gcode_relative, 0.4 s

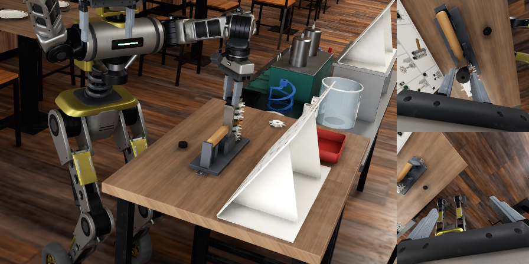R 445 -260 365, 0 0 -100, 0 -100 0, 110. L 533 99 171, 0 0 -100, -99 11 0, 33. Base. Camera 1618 -905 741, -70 58 -42, 60 80 10

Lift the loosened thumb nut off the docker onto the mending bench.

T2 G91 G1 X0.0 Y-0.2 Z-0.3 A-0.1 B-0.1 C-45.9 S33.2
